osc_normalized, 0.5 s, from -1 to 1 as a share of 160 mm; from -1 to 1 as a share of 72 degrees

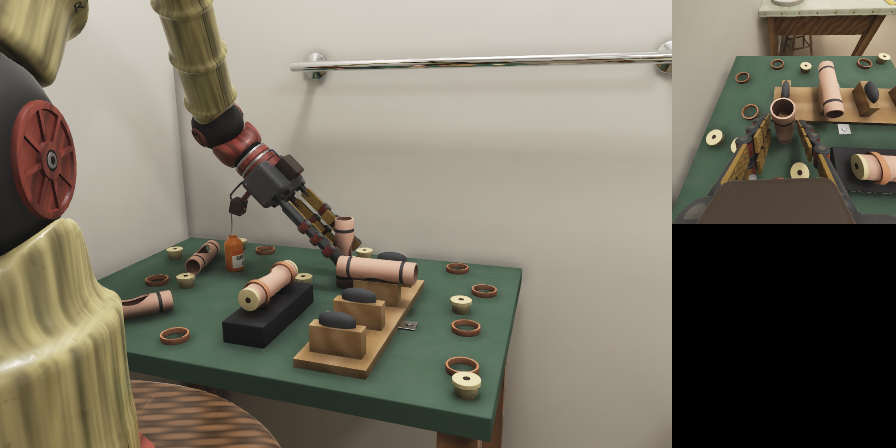R 644 -213 63, -22 -67 -70, -95 31 0, 44. Camera -233 -183 336, 97 -3 -26, -4 -100 -2

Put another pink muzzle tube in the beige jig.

[-0.002, -0.015, -0.004, 0.000, 0.000, 0.000, 0.34]
